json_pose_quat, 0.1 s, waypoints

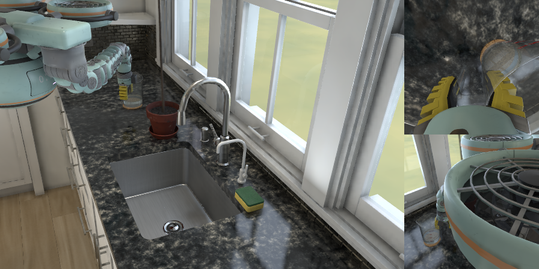R 156 515 336, -3 10 -99, -18 98 10, 47. Camera 1072 -987 1074, -28 83 -48, 94 34 4
{"arm": {"position": [0.156, 0.515, 0.336], "rotation": [0.009, 0.092, -0.994, -0.051], "gripper": 0.047}}

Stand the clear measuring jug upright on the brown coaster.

{"arm": {"position": [0.156, 0.516, 0.331], "rotation": [0.007, 0.096, -0.994, -0.051], "gripper": 0.039}}
